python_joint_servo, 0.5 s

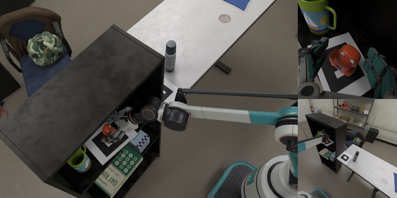R joints -22 30 113 26 46 145, 780 386 1081, 53 55 -65, 72 -69 0, 85. Torso joints 26. Camera 370 562 2138, 31 -34 -89, -77 -64 -2
arm.servo_j([-0.380, 0.517, 1.966, 0.453, 0.800, 2.529])
arm.gripper.move(0.085)
torso.move(0.026)

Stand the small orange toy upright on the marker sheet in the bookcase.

arm.servo_j([-0.370, 0.367, 1.963, 0.462, 0.805, 2.517])
